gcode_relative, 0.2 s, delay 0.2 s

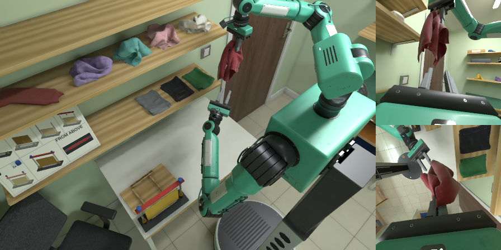R 565 -134 741, -1 0 -100, 100 -1 -1, 3. L 522 -54 537, 40 -80 45, -87 -48 -9, 30. Base. Camera -85 673 1405, 50 -39 -77, -63 -78 -1

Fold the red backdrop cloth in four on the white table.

T1 G91 G1 X0.2 Y-3.4 Z11.4 A0.1 B0.1 C5.0 S0.0
T2 G91 G1 X-0.8 Y-12.9 Z9.5 A-6.2 B-3.3 C2.0 S30.2
